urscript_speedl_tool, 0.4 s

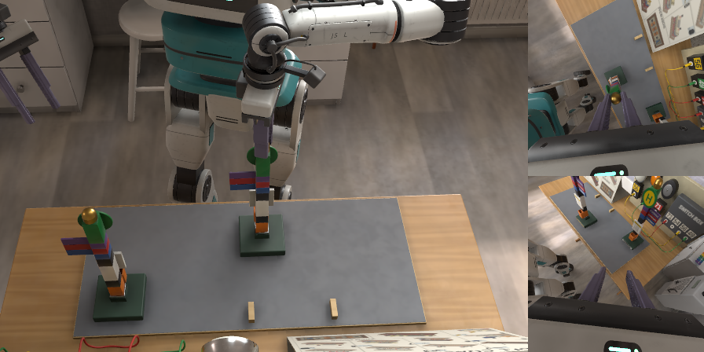R -434 856 842, 42 82 -39, -69 0 -73, 48. L 10 820 724, 0 100 0, -22 0 -97, 24. Base. Camera 1148, 1 78 62, 100 -1 0

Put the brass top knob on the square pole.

speedl(in_tool([0.000, 0.000, 0.000, 0.00, 0.00, 0.00]), a=5) # right
rq_move(159) # right
speedl(in_tool([-0.002, -0.001, 0.000, 0.00, 0.00, 0.27]), a=5) # left
rq_move(224) # left
set_base([0.000, 0.000, 0.000])
